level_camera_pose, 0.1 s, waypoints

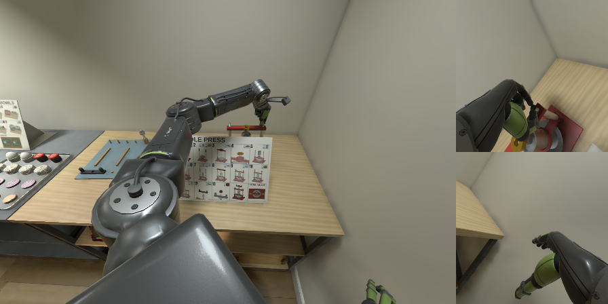R 354 574 27, 46 81 36, 64 -58 50, 96, tips 15 -12 123, 21 106 124, 4 106 125, -13 107 122, -28 104 102. L 175 412 654, 1 100 -1, -42 0 -91, 3, tips 18 -33 107, 18 -59 108, 7 -44 68, -10 -42 60, -22 -40 54. Base. Head 51 43. Camera 645, 0 68 74, 100 0 0
R589643257546581536564442550096t500500500i500500500m500500500r500500500l500500500 L544603414501600499458500409003t500500500i500500500m500500500r500500500l500500500 B500500500 E500500

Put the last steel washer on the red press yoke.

R589644257546581536564441550096 L544606414501600499458500409000t500497498i500503499m500500499l501500500 E499500
